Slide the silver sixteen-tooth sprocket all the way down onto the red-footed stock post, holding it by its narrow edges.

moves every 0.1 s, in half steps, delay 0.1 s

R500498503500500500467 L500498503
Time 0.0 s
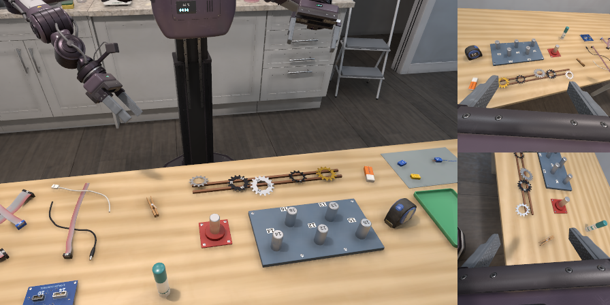C539 R439614427568568471504458409110e345559506 L558581470478557420402488518110e588590578

R511500502503504500500
R527502499504510499500
R553506497508516501500
R576510495514524502500
R592512493516530501500
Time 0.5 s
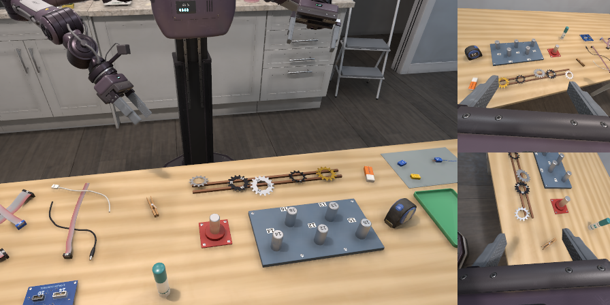C539 R448615427565569469495463407081e348562502 L557581470478557420402488518110e588590578

R598516494517532502500
R600516492518532501500
R598518494518532501500
R597520492517532502500
R597522492517532502500
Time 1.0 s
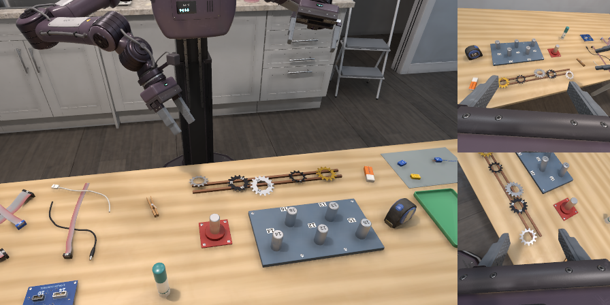C539 R475620424554576464468479408077e367575481 L558581470478557421402488518110e588590578

R596526490518532501500
R593530490518532501500
R591534491518532501500
R590536490516532501500
R586542488516532501500
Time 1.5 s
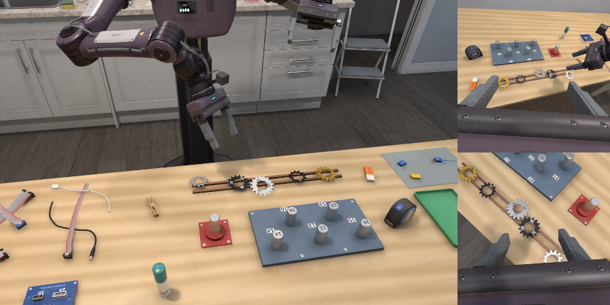C539 R502629421541584464441494419077e399580466 L558581470478557421402488518110e588590578

R582550486518532501500
R571558484518532501500
R558566484516530501500
R539562485513524500500
R522548489509518498500
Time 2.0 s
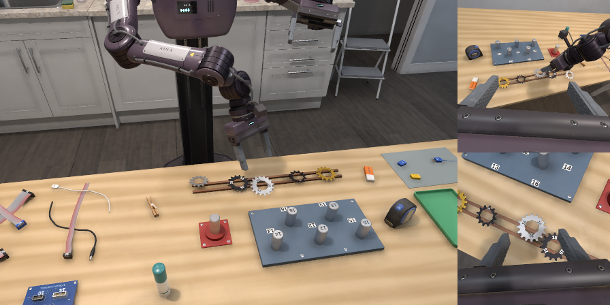C539 R522645417529590468420504440077e429581467 L558581470478557420402488518110e588590578

R507530492506512498500
hold
R496500501
hold
hold
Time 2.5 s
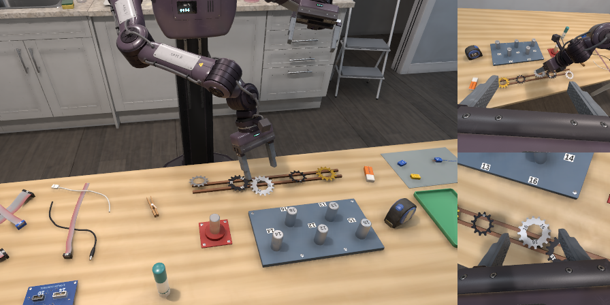C539 R524650415527591469416507446077e437582469 L558581470478557420402488518110e588590578

hold
R497498502
R495496504
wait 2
R498500501
R503510498
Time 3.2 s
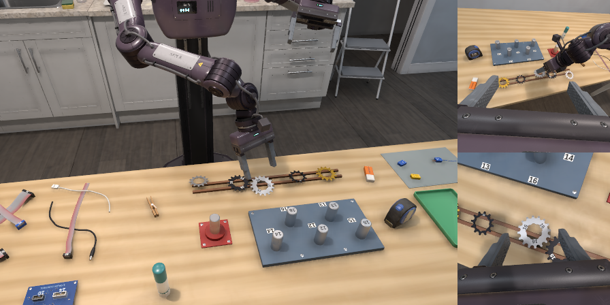C539 R524650415527591469416507446077e436582469 L558581470478557420402488518110e588590578

R506520495
R508532494498500501500
R507540492
R502534496
R498524501
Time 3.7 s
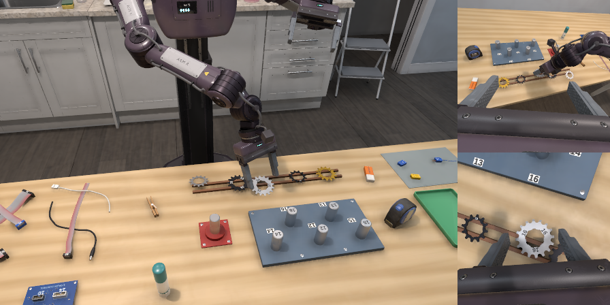C539 R526659413526591469416506446077e442583471 L558581470478557420402488518110e588590578

R498518501
R497514502
R497508502
hold
hold
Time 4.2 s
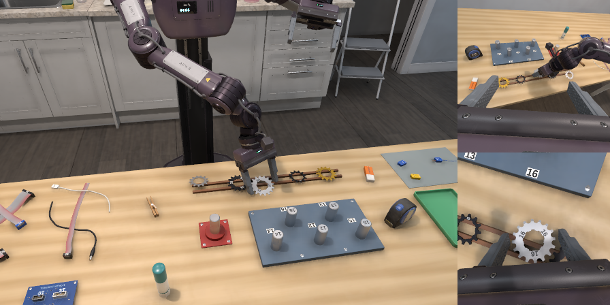C539 R527663413526591469416506446077e443584472 L558581470478557420402488518110e588590578

R497500502500500500494
hold
hold
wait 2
R496498501500502500494
hold
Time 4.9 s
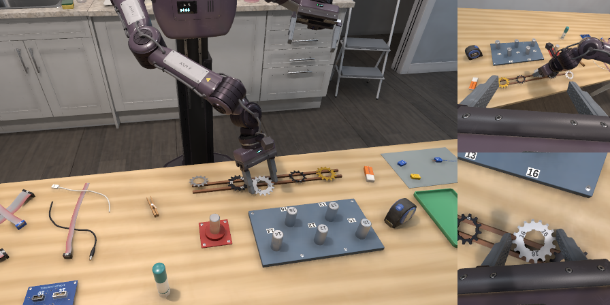C539 R527663413526591469416506446069e443584472 L558581471478557420402488518110e588590578

R496500501500500500500
hold
R496500501500500500494
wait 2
R496486501
R494468499
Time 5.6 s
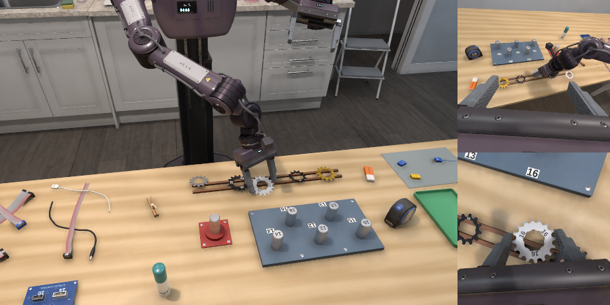C539 R526663413526591469416506446069e443584472 L558581470478557420402488518110e588590578

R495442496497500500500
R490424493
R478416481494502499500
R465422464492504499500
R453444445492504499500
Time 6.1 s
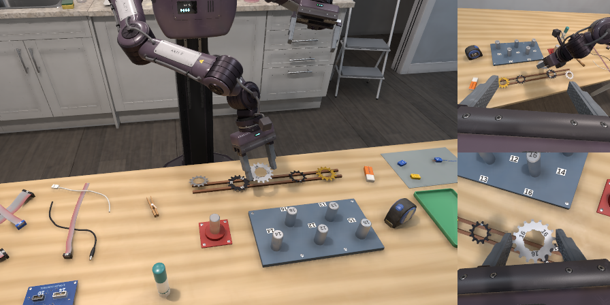C539 R523645409526590465415504447069e438579468 L558581471478557420402488518110e588590578

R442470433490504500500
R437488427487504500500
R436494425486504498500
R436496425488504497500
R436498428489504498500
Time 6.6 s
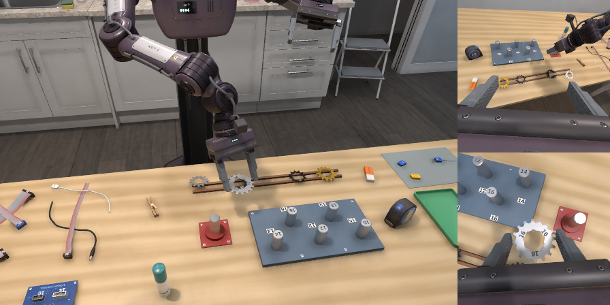C539 R508639389525586455413499450069e428575464 L558581470478557420402488518110e588590578

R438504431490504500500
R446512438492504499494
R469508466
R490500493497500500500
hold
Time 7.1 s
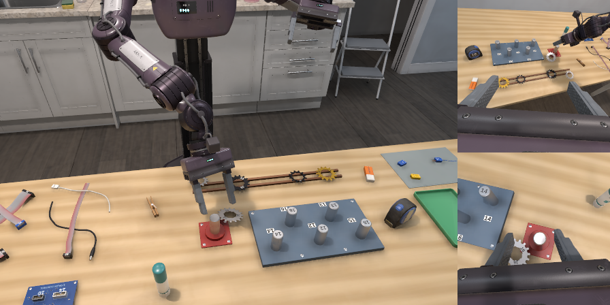C539 R496641374525582449412497453063e425574463 L558581470478557421402488518110e588590578

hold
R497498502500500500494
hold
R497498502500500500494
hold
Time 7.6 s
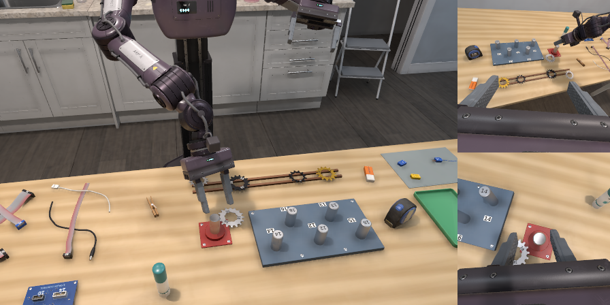C539 R496641374525582448412497453045e424574463 L558581470478557420402488518110e588590578

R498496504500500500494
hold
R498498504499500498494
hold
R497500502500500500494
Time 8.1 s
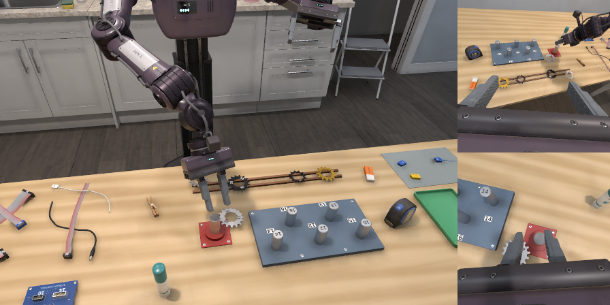C539 R496641375525582448412497453033e424575463 L558581470478557420402488518110e588590578

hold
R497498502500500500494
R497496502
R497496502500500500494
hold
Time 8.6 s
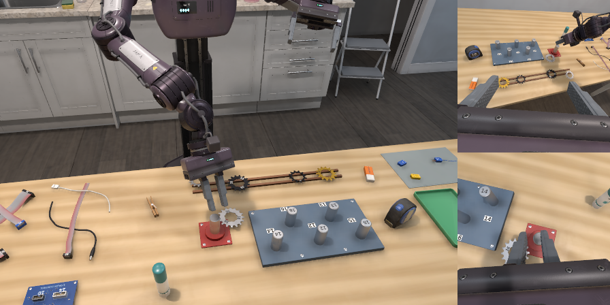C539 R496641374525582448412496453015e424575463 L558581470478557420402488518110e588590578

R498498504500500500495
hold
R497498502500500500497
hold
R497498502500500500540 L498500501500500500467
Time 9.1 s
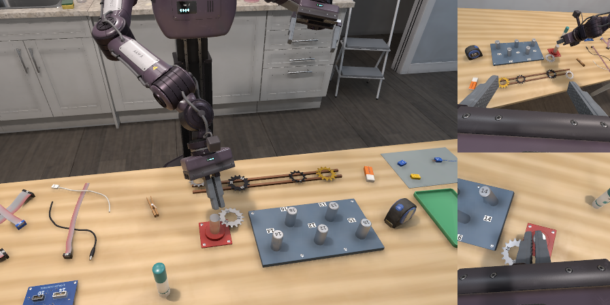C539 R496641374524582448412496453004e424574463 L558581470478557420402488518110e588590578

R495484506500500500540 L497508492e505486506
R488466511502502499540 L496522478e510474513
R476442521504504499540 L493538458500502497500e517466502
R462426529506506501540 L488552441500504497500e520470483
R454430532506506501540 L485552436502504499500e524464472
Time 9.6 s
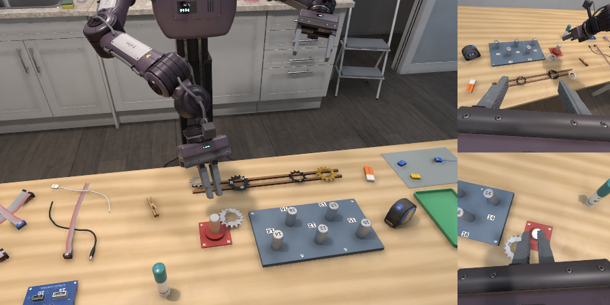C539 R493634377524583449411497454011e420572462 L557587465478557421402489519079e590586579

R451442535506504501540 L483544440502504499500
R448450534504504502540 L482540443500504497500e523456457
R447458535504504502540 L483536448502504496500e512488443
R447464535506504501540 L481530449502506496500e498528431
R447468535506504501527 L476526448502506496500
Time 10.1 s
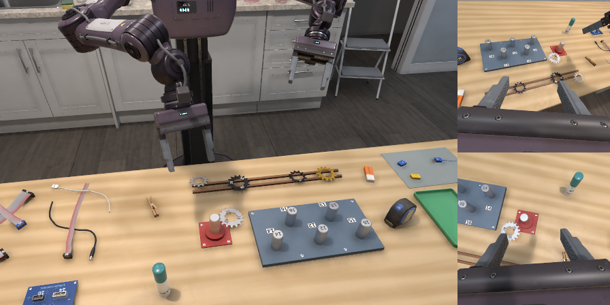C539 R479617386520585451409498458090e405569462 L553601446476560424403490523077e595577569

R436466541506504501500e448476507 L466528438505508496500
R419462549506506501500e427458513 L455530424504512495500
R410462553506506501500e420450520 L443526418505514494500
R408468557508506501500e418444527 L438522419508514491500
R408468557508506501500e423440534 L435514421508516491500
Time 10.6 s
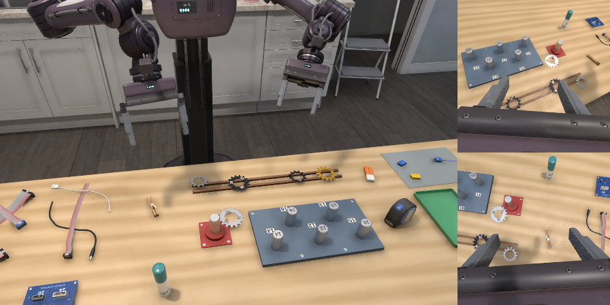C539 R460608398518587454407499462110e387561466 L542609426471565430406493533077e588590544

R408470557508506501500e426446541 L432510424508518491500e471500435
R412470556507506502500e431448548 L432502426510518490500e439478390
R415472554507506502500e440452550 L430500428513520488500
R431476542506506501500e457464543 L424496430512522489500
R451482532504504499500e471474532 L426494433512522489500
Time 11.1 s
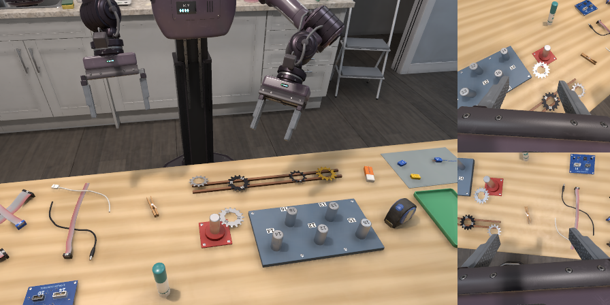C539 R436600412514590458405499468110e366547478 L523611404466574442413498549077e573587513

R474492519 L430496440512522489500
R492496509503500500500 L433500445512520489500
L447506457508518491500
L464510472505514494500
L483512488505506496500
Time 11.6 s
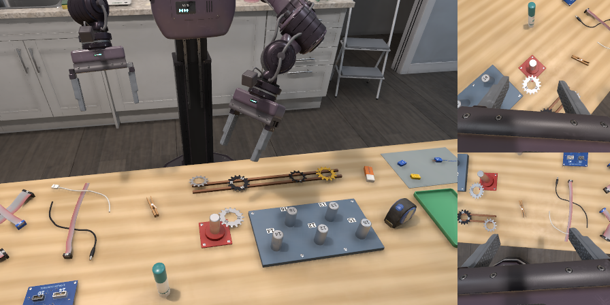C539 R430598415513591460405500469110e361543483 L505612389464583458424500565077e549568491

L496504501502502499500
hold
L504498505
hold
hold
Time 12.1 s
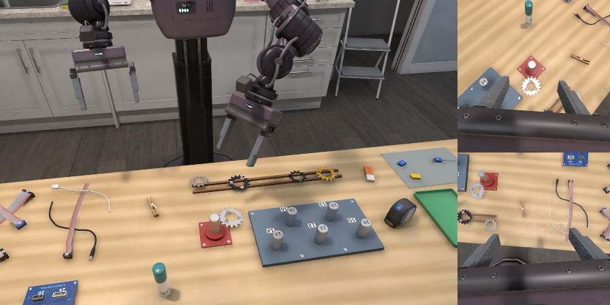C539 R431598415513591460405500469110e361543483 L504613387464584460426500567077e543563488

L499498506
R502498503
hold
L503496510
L502496513
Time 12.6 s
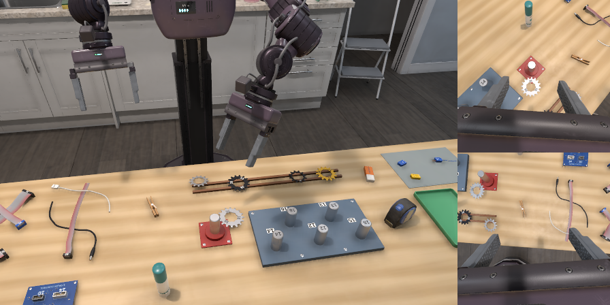C539 R431598415513591460405500469110e361543483 L504613387464584459426500567077e543563488

hold
hold
hold
R500500503 L501502504
R501510504e505510496 L501510504e492502496
R502522503e505524496 L502522506e492516496
